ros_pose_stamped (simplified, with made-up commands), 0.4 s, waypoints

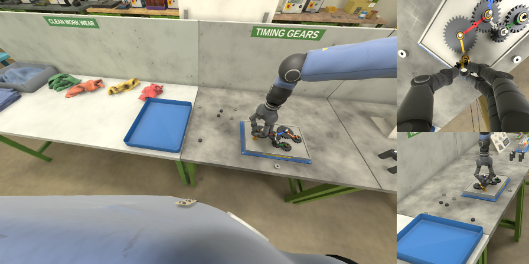R 650 -127 112, 0 0 -100, -66 -75 0, 15, tips 0 -20 176, 15 19 177, -15 17 177. Base. Camera 125 20 706, 55 21 -81, 35 -93 -1
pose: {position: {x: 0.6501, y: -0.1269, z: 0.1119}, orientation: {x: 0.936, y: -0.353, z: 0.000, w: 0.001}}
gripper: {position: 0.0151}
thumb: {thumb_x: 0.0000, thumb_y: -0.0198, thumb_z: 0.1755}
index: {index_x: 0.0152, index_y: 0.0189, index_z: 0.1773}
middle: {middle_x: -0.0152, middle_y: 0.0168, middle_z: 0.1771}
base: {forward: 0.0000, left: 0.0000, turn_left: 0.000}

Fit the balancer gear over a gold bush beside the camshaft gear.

pose: {position: {x: 0.6583, y: -0.1394, z: 0.1019}, orientation: {x: 0.933, y: -0.361, z: 0.005, w: 0.001}}
gripper: {position: 0.0003}
thumb: {thumb_x: 0.0000, thumb_y: 0.0092, thumb_z: 0.1607}
index: {index_x: 0.0152, index_y: -0.0039, index_z: 0.1679}
middle: {middle_x: -0.0152, middle_y: -0.0041, middle_z: 0.1677}
